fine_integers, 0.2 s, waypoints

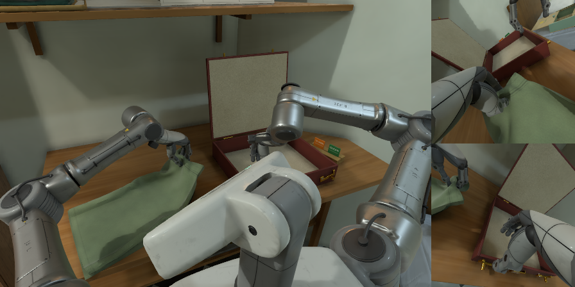R 515 -251 153, 0 0 -100, 98 -17 0, 69, tips 12 9 134, 25 93 136, 7 94 136, -11 94 131. L 677 -30 101, 2 -8 -100, -26 96 -8, 0, tips 19 -49 131, 19 -66 135, 5 -63 134, -11 -60 132. Base. Camera -101 115 659, 81 -28 -52, -32 -95 1
51548,-25119,15347,-24020,-20175,0,6884,1165,855,13443,2507,9327,13552,672,9390,13550,-1134,9447,13117,67685,-2998,10096,-4180,30971,-1257,0,1854,-4870,13081,1895,-6650,13522,520,-6301,13448,-1123,-6029,13188,0,0,0

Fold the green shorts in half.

51567,-25108,15328,-23997,-20202,21,6927,1188,896,13443,2503,9307,13551,668,9329,13555,-1133,9467,13117,67552,-2558,10802,-4189,31004,-1543,35,2154,-7669,11481,2115,-4217,12517,549,-5321,12973,-1124,-5975,13168,0,-2,0
